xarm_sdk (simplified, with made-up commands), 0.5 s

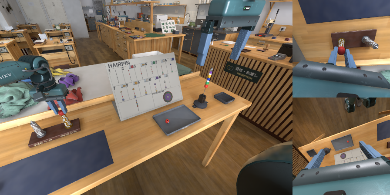R 348 -332 371, 0 0 -100, 0 100 0, 110. L 619 174 115, 1 -1 -100, 20 98 -1, 23. Base. Camera 111 -32 476, 76 -29 -59, -36 -93 0
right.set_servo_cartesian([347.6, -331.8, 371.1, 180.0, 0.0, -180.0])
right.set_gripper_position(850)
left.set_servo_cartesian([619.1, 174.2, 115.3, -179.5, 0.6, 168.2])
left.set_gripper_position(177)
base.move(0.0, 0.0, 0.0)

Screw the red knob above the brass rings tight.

left.set_servo_cartesian([619.1, 174.2, 115.3, -179.5, 0.6, 168.7])
left.set_gripper_position(293)
base.move(-0.1, 0.1, 0.0)
